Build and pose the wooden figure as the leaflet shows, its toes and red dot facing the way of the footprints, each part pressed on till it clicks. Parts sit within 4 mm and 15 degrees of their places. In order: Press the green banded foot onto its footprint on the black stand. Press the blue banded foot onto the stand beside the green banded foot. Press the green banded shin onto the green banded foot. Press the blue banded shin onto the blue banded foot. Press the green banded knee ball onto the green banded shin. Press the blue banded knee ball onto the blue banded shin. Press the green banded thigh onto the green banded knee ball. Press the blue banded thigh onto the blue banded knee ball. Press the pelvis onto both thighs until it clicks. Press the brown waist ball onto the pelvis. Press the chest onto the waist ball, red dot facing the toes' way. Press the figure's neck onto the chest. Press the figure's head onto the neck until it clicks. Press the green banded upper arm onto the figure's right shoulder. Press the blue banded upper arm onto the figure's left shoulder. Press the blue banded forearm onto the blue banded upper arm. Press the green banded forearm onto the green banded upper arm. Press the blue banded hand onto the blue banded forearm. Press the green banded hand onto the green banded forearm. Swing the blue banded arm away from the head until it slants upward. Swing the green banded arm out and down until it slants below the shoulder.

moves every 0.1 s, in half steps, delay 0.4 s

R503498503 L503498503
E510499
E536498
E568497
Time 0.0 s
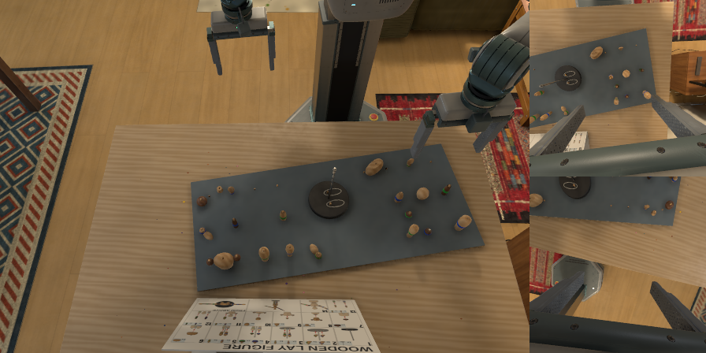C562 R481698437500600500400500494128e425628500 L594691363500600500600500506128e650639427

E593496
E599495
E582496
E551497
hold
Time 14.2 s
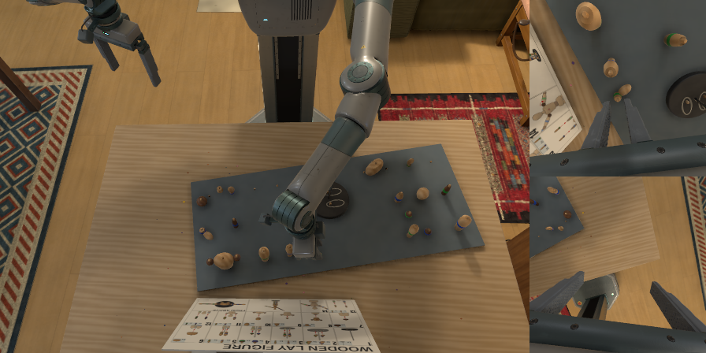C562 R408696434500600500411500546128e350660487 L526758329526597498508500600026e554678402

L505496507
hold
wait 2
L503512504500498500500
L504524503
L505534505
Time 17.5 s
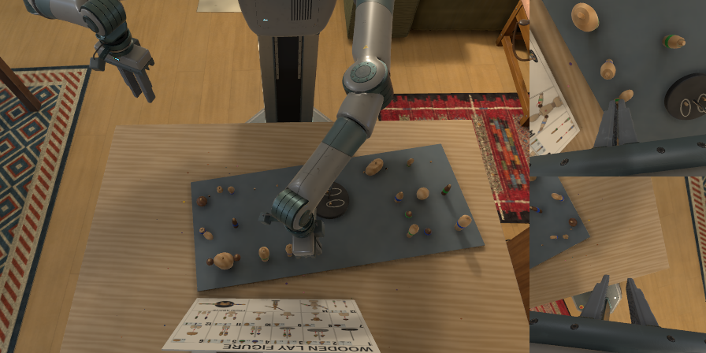C562 R414705420500600501411500546026e353659477 L525758331526597498507500600005e555678402

R545562399500500498500e554516410 L482466558502542500500
R546562397e556516414 L485474554502546500500
R545562399500500500500e561518415 L489480555502546500500e534466504
R545562399500500498500e563524417 L493484554502546500500
R545562401 L495488556502546500500
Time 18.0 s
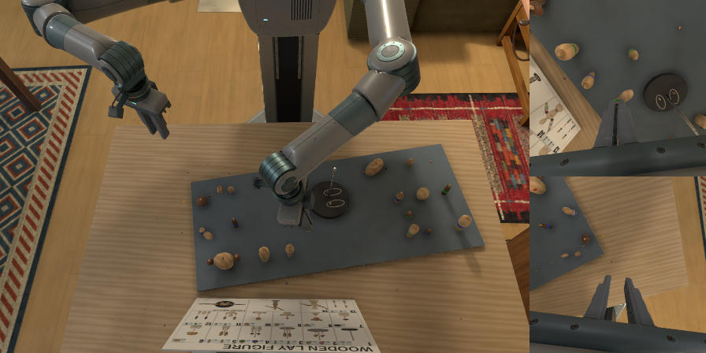C562 R423718399501600503411500546026e361661458 L519745344525597493524501597005e567664401

R545564401500500498500 L497492554502546500500
R545566401 L499496554502546500500
R543568403500500500500 L503498551500546500500
R543570405502500498500 L507504551500546500500
R540574410 L510506550500546500500
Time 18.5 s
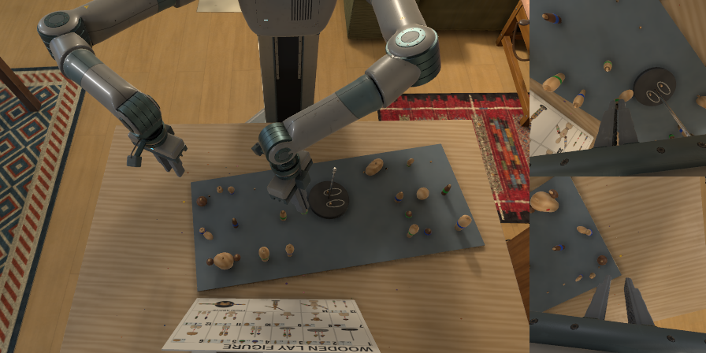C562 R432732377502600505411500546026e374664441 L516742355522597485555500584005e575656402

R536574422502500498500 L514510548502546500500
R531572435502500498500 L516512544502546500500
R522562456 L521514541502546500500
R513550476 L525516540500546500500
R507530491 L528518536500546500500
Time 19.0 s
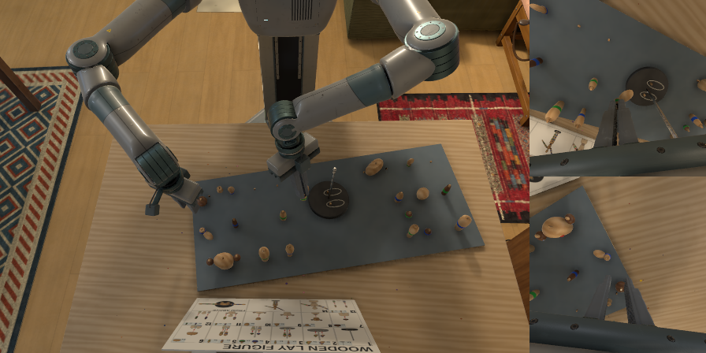C562 R440747357504600508411499546026e391673425 L517743365516596479580501560005e584653403

L530518532500546500500
L533520528502546500500
R502498502500500500500 L535520525502546500500
L536522521500546500500e556510515
L536522517500546500500
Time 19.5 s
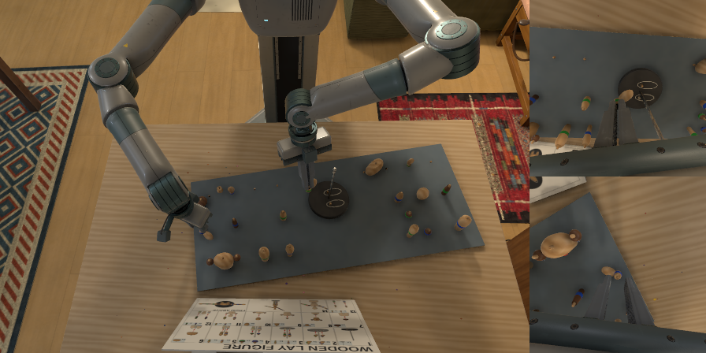C562 R444759349504599510411499546026e402680418 L522746373508596475595500530005e595654405

L537520513500546500500
L535518509500544500500
L531516508500540500500
L528516506500538500500
L522512503500534500500
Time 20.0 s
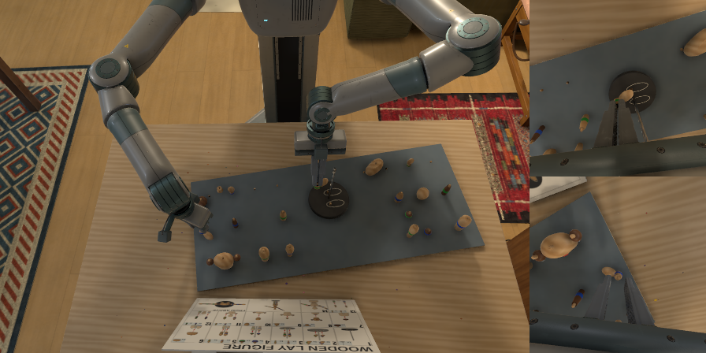C562 R444759349504599510411499546026e402681418 L529751377499597474600500496005e607656408

L520512501500530500500
L516510502500526500500
L516512502500522500500
L512514502500516500500
L508516501498510500500
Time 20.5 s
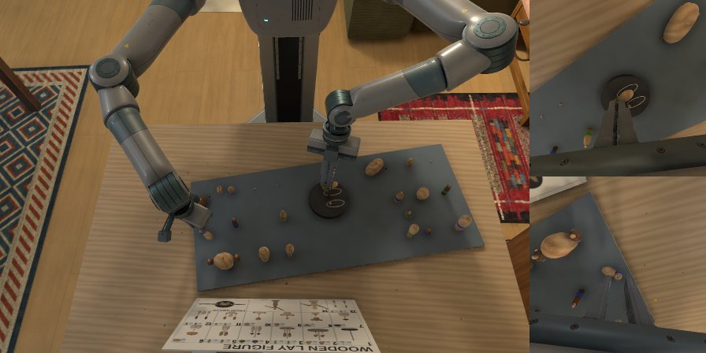C562 R444759349504599510411499546026e402681418 L535755378492597476595500468005e617659412

hold
hold
hold
hold
hold
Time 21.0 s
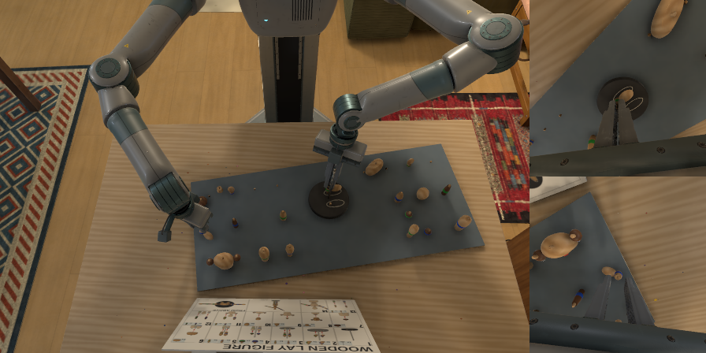C562 R444759349504599510411499546026e402681418 L537758377488597477590500456005e622661413

hold
R500496502 L498498500
hold
hold
R499498504
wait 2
R500498502
